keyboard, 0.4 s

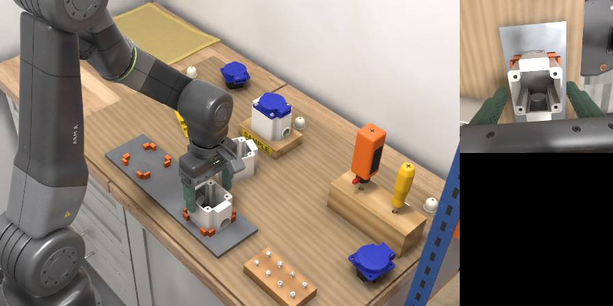R -33 902 876, 0 100 0, -74 0 -67, 84. Base. Camera 991, 1 67 74, 100 -1 0

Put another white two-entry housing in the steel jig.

> d12 r44 w34 q16 z4
